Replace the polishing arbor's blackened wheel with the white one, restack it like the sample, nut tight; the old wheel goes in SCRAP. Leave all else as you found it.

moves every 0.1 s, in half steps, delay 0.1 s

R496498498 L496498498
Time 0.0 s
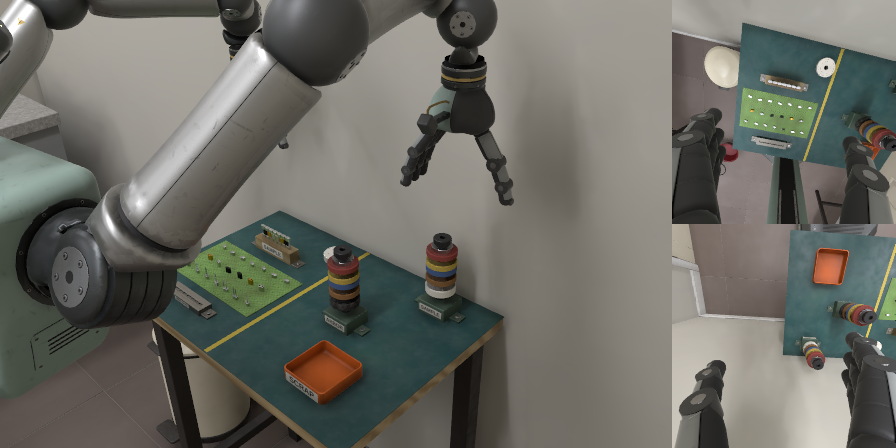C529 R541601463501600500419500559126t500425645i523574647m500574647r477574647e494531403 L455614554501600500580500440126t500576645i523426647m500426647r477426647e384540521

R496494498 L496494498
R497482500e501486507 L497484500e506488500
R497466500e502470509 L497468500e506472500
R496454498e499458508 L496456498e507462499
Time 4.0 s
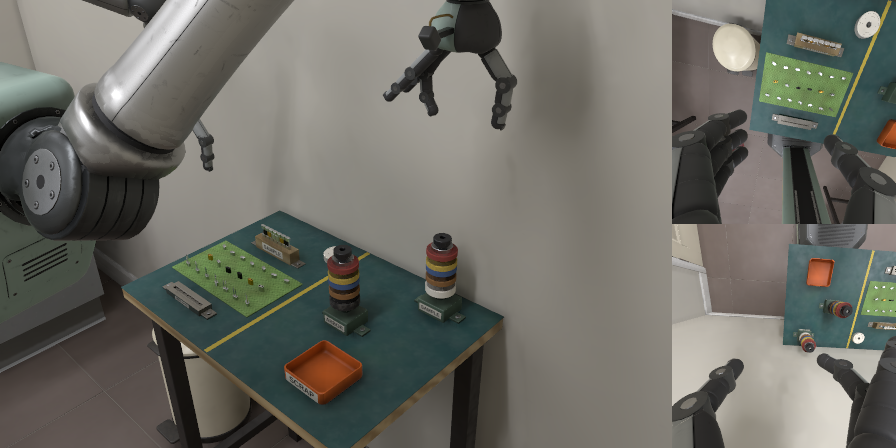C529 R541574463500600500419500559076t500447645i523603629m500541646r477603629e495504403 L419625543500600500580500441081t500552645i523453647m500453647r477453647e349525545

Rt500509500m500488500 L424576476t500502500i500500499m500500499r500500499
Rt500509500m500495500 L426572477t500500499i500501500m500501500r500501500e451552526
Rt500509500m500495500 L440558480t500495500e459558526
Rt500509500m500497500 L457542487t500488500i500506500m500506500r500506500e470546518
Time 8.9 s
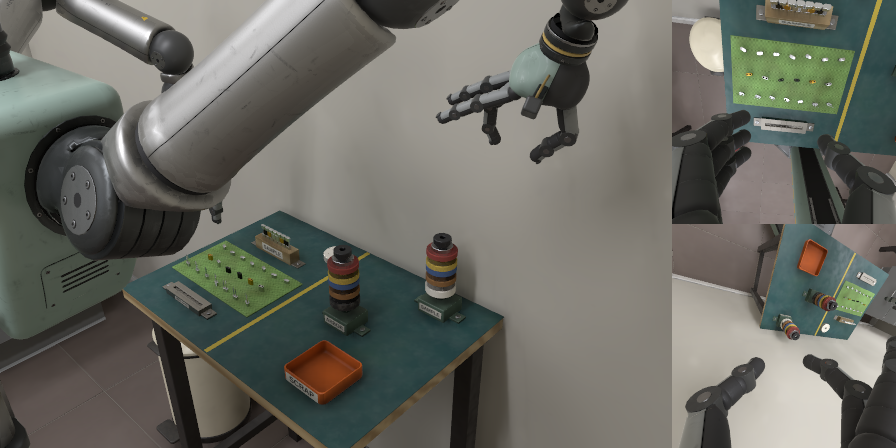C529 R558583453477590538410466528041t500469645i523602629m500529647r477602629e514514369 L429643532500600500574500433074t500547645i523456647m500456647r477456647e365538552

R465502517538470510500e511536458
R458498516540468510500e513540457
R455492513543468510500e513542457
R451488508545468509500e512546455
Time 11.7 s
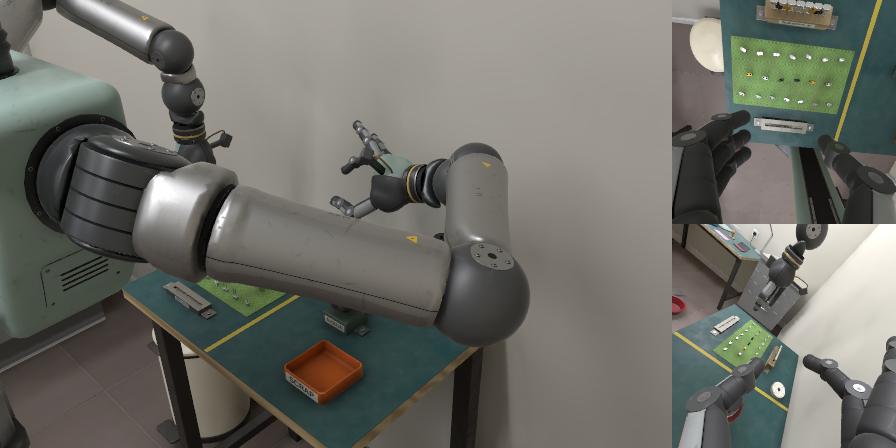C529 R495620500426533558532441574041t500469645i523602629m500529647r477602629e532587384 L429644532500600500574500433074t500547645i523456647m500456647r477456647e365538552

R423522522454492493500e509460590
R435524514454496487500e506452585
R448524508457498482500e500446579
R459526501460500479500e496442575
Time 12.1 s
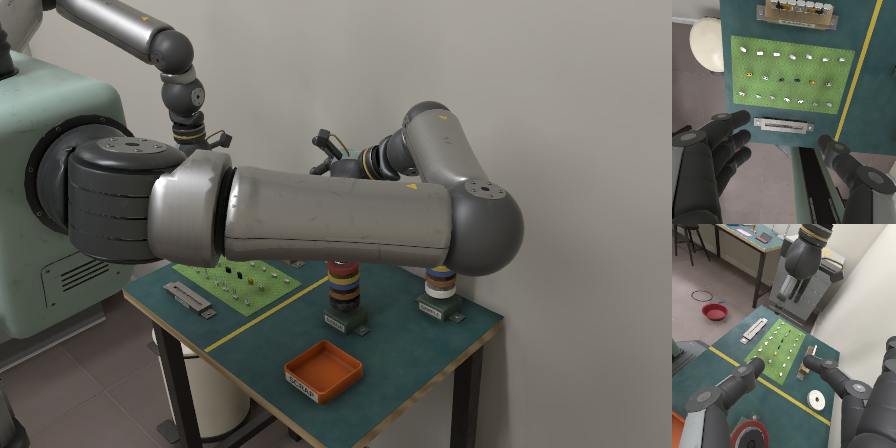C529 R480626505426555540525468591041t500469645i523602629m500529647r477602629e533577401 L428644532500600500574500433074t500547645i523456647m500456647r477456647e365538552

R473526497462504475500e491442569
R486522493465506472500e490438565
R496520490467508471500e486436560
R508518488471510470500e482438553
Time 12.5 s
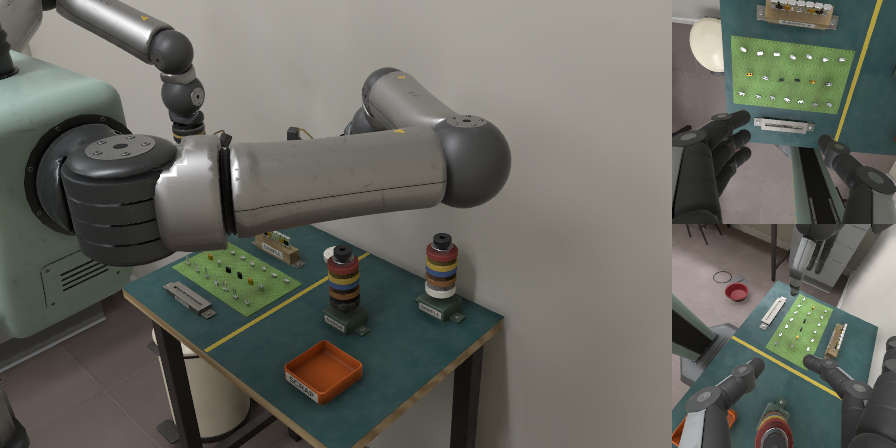C529 R475632504439576523524490596041t500469645i523602629m500529647r477602629e531564414 L428644532500600500574500433074t500547645i523456647m500456647r477456647e365538552

R515516487475510469500e478440548
R522512486477512467500e477440544
R529506485480512467500e476446539
R534500487484512469500e475450535
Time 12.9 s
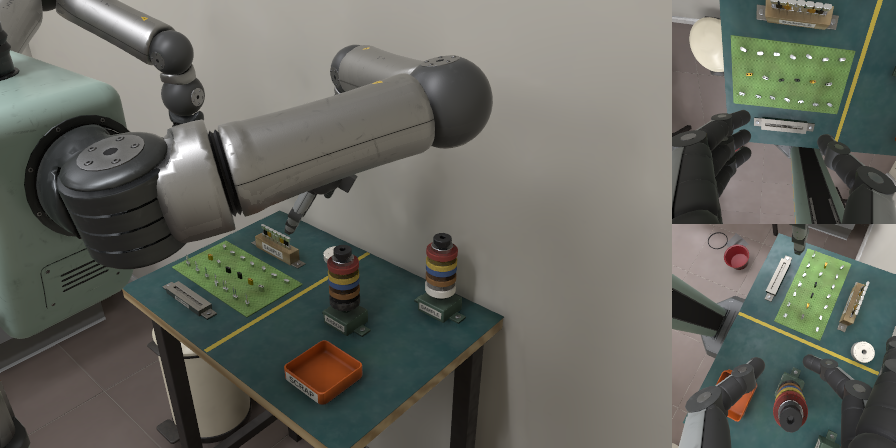C529 R480636501460591512532502595041t500469645i523602629m500529647r477602629e527551423 L428644532500600500574500433074t500547645i523456647m500456647r477456647e365538552

R536500487485514471500e475452530
R535496488488514474500e474454528
R533494490492512475500e477462523
R533492490493510477500e477466520
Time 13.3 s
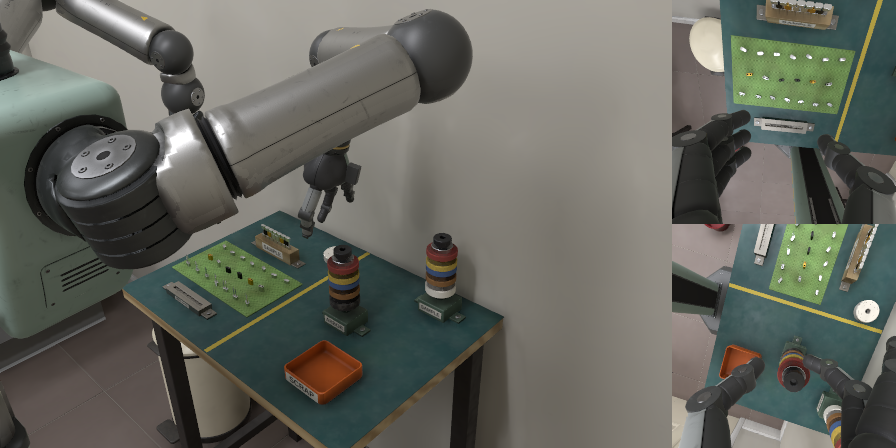C529 R488636499480598505542504591041t500469645i523602629m500529647r477602629e522541428 L428643532500600500574500433074t500547645i523456647m500456647r477456647e365538552

R530492489493508480500e479470518
R527490492496508483500e482474516
R522490492497508484500e486482512
R518492493498506489500e488486511
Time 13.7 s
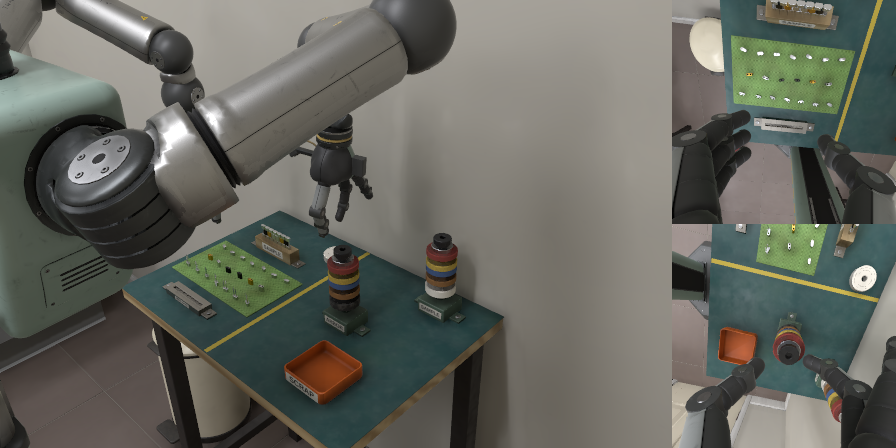C529 R495634497495600501548501588041t500469645i523602629m500529647r477602629e518536430 L428644532500600500574500433074t500547645i523456647m500456647r477456647e365538552

R510496494499504493500
R506496498499502496500
hold
hold
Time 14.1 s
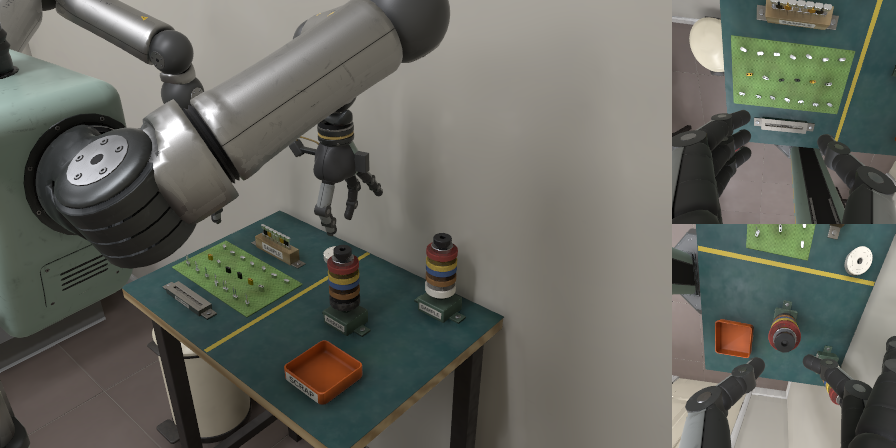C529 R497634497500600500550500586041t500469645i523602629m500529647r477602629e517534431 L428644532500600500574500433074t500547645i523456647m500456647r477456647e365538552

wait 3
R502498496
R503498495
hold
hold
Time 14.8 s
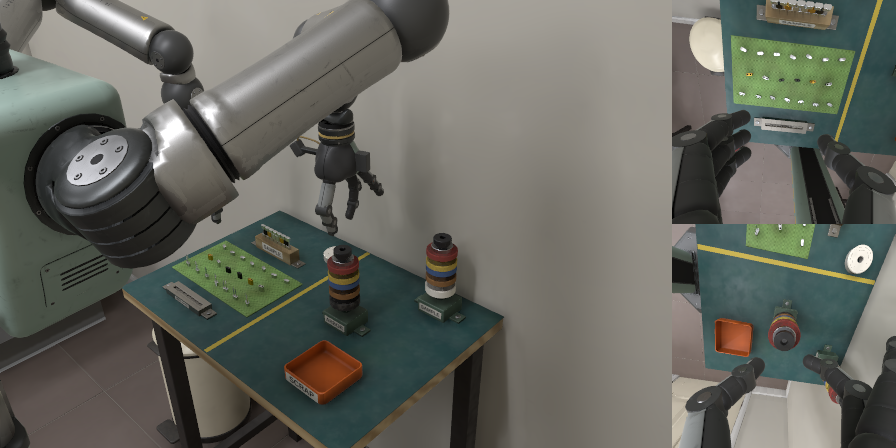C529 R498633496500600500550500586041t500469645i523602629m500529647r477602629e518534430 L428644532500600500574500433074t500547645i523456647m500456647r477456647e365538552

hold
R499516498
R497534500500498500500
R497554500500496500500
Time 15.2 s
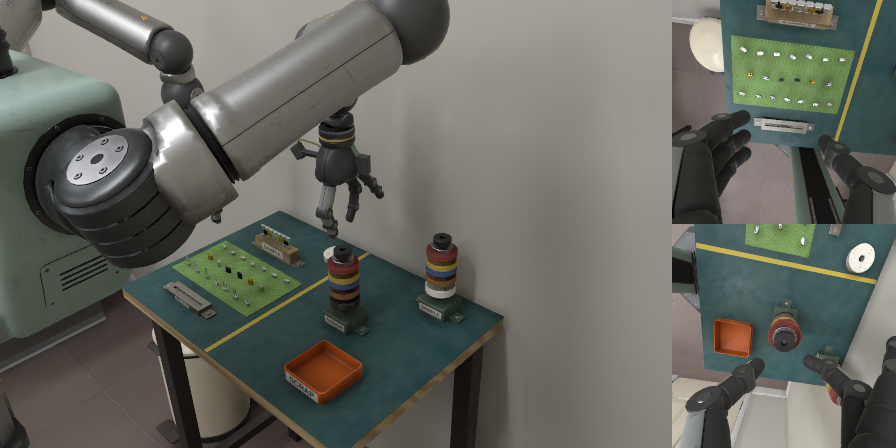C529 R497637497500600500550500587041t500469645i523602629m500529647r477602629e518536431 L428644532500600500574500433074t500547645i523456647m500456647r477456647e365538552

R498564501
R497554500500498500500
R497534500e498518513
R499514498
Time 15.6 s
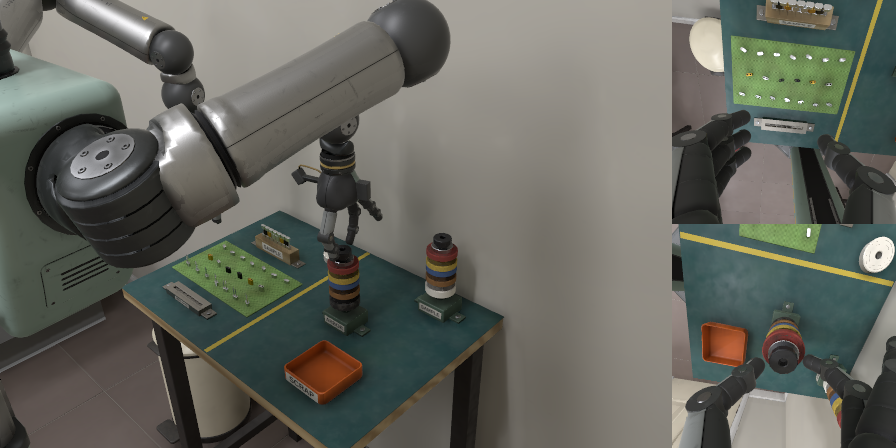C529 R497649497500600499548501588041t500469645i523602629m500529647r477602629e518543435 L428644532500600500574500433074t500547645i523456647m500456647r477456647e365538552

hold
R499498498
hold
hold
hold
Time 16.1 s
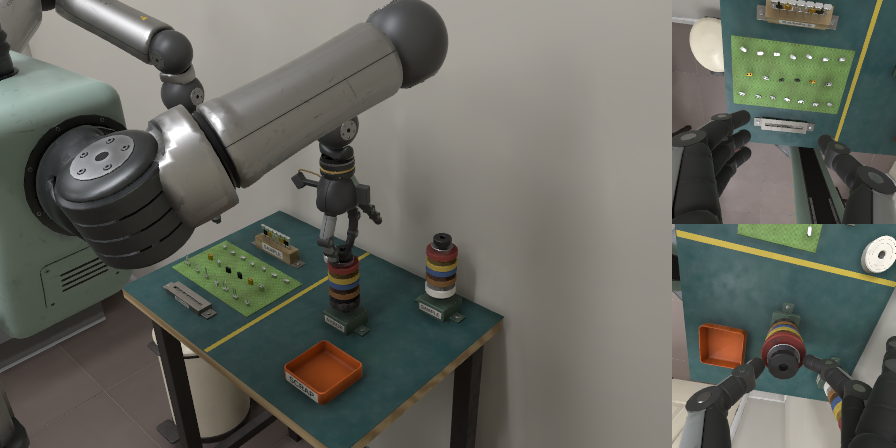C529 R497649497500600499548501588041t500469645i523602629m500529647r477602629e518543435 L428644532500600500574500433074t500547645i523456647m500456647r477456647e365538552

R502498496502498499500t500503500m500497500
Rt500505500m500495500
R502498496500498500500
Rt500505500m500495500
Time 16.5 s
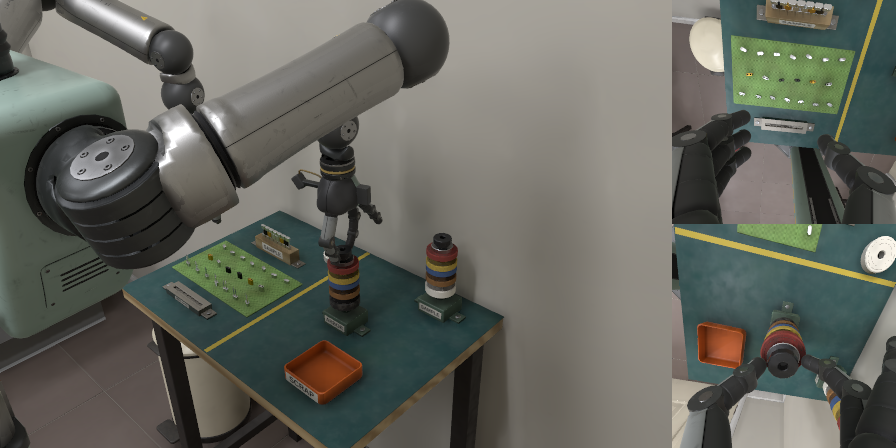C529 R497649497500600500547500588034t500473645i523602629m500525647r477602629e518543434 L428644532500600500574500433074t500547645i523456647m500456647r477456647e365538552

Rt500505500m500495500
Rt500502500m500495500
R499498498500498500500t500507498i500499501m500489497r500499501
Rt500518493i500494505m500474488r500494505
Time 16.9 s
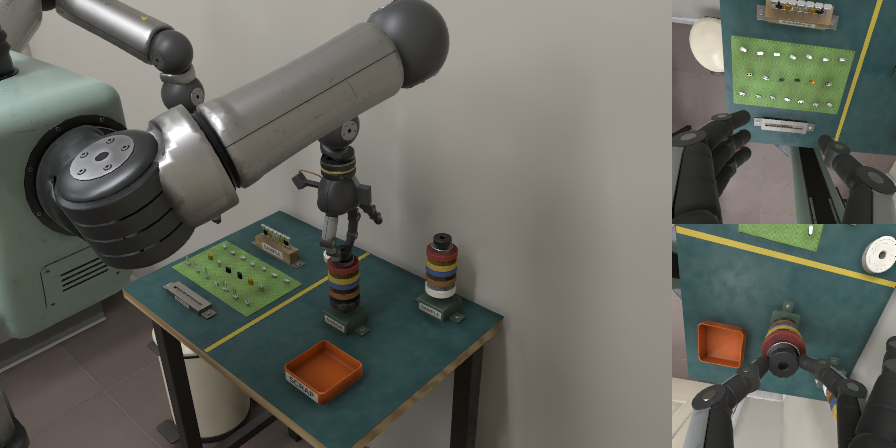C529 R498649497500600500546500589029t500475645i523602629m500522647r477602629e518543435 L428644532500600500574500433074t500547645i523456647m500456647r477456647e365538552

R500498497500496500500t500527488m500462479
R500498497500490500500t500525490i500494505m500465482r500494505
R499498498501462502500t500525490i500494505r500494505
R499498498501436502500i500494505r500494505
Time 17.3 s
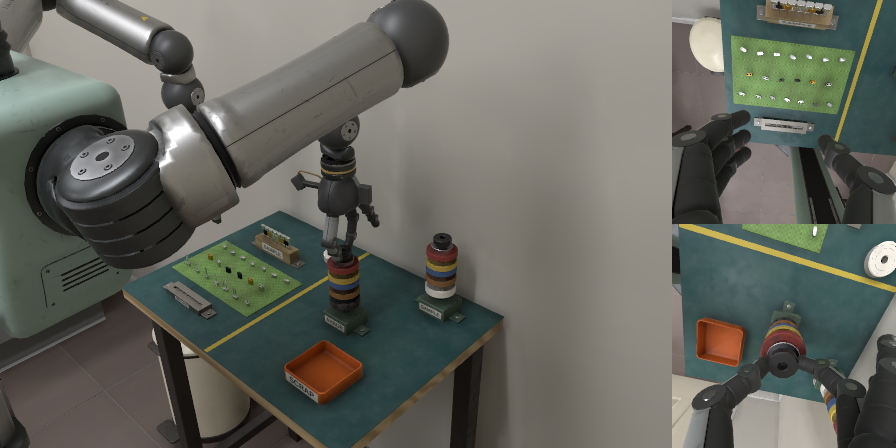C529 R498649497500600500535500594026t500476644i523596635m500520646r477596635e518542434 L428644532500600500574500433074t500547645i523456647m500456647r477456647e365538552

R500496497500450500500i500493505r500493505e491484505
hold
hold
Rt500524490i500496502r500496502
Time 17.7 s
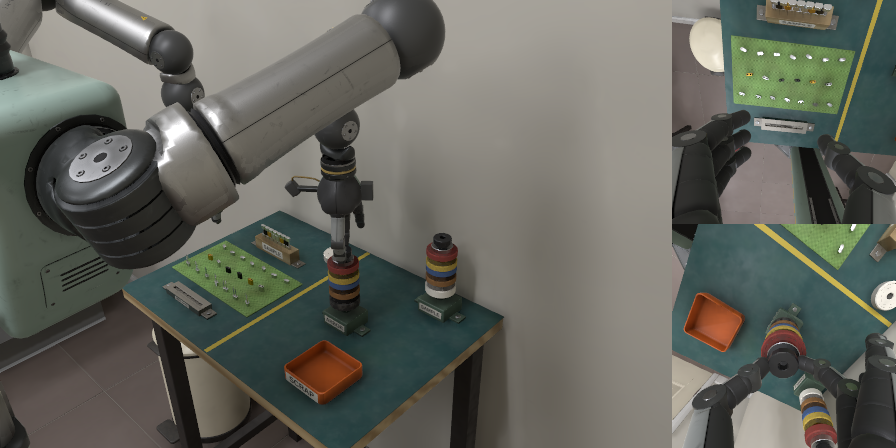C529 R498649497500600500514500599026t500476644i523588640m500520646r477588640e517540435 L428644532500600500574500433074t500547645i523456647m500456647r477456647e365538552

Ri500495503m500466483r500495503
hold
R499498498500474500500i500495503r500495503
R499498498500432500500
R499498498500402500500i500498501r500498501e485480510
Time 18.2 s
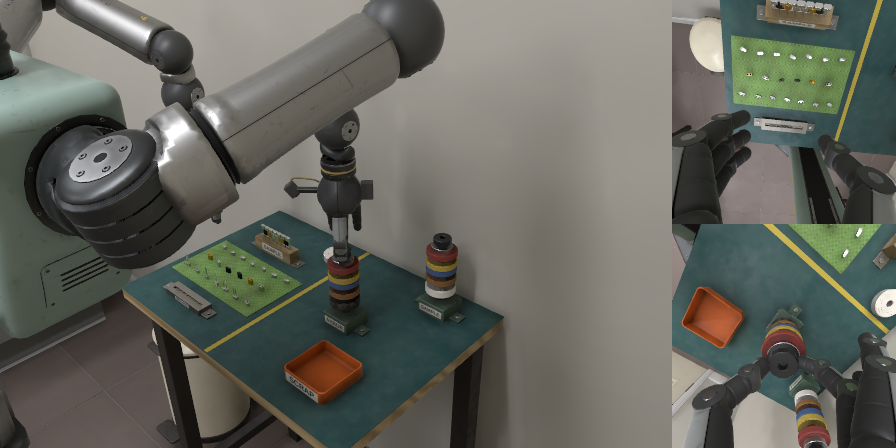C529 R497649497500600500491500600026t500476644i523583643m500520646r477583643e517539435 L428644532500600500574500433074t500547645i523456647m500456647r477456647e365538552

R500498497498392501500
R500496497498390501500e494494505
R500498497500390500500
R500498497500392500500e500500500
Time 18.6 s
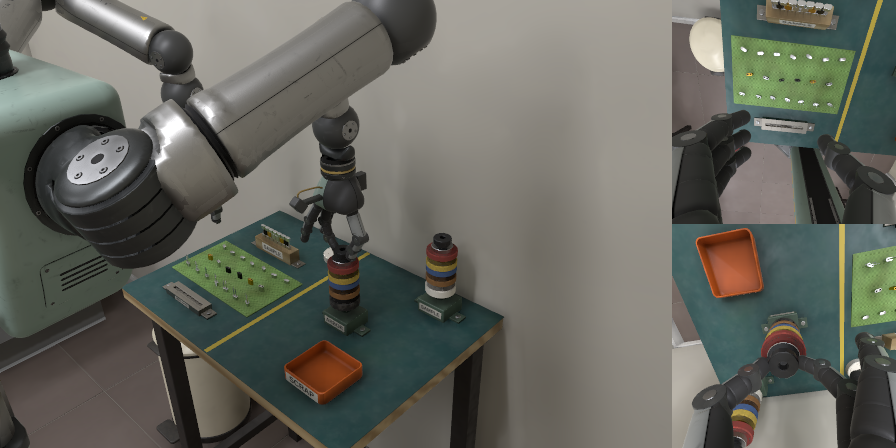C529 R497649497500600500421500562026t500477644i523582644m500521646r477582644e515536436 L428644532500600500574500433074t500547645i523456647m500456647r477456647e365538552

R500496497500392500500e501506502
R500498497498390501500e501506502
R500498497498390501500e498502504
R500496497500390500500e500502503
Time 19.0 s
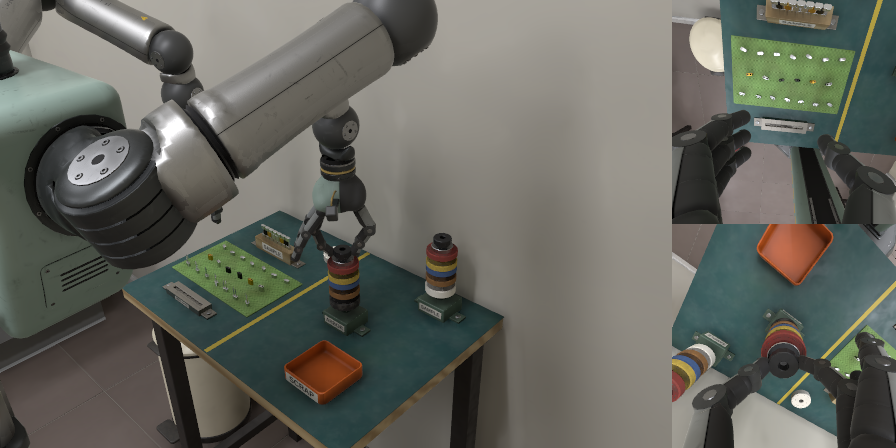C529 R497649497499600500401499486026t500477644i523582644m500521646r477582644e515537436 L428644532500600500574500433074t500547645i523456647m500456647r477456647e365538552

R500498497500392500500e500502503
R502498496500390500500e498500501
R502496496500392500500e498500501
R502498496500392500500e498504504
